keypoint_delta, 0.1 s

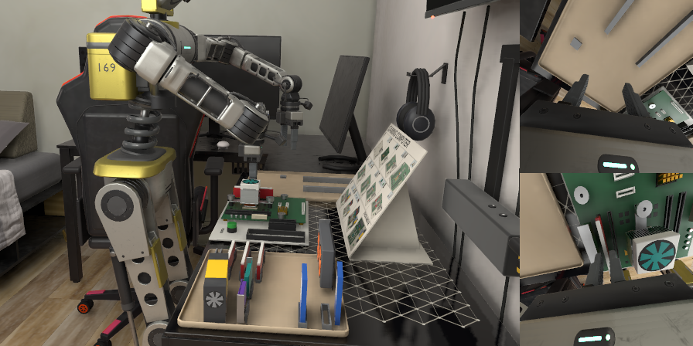R -12 388 1416, 0 100 0, -9 0 -100, 12. L 108 317 1655, 0 100 0, 40 0 -92, 62. Base. Camera 1228, 1 25 97, 100 -2 0

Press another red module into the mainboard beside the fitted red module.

R500461491500500500498500500 L500500500 B500500500
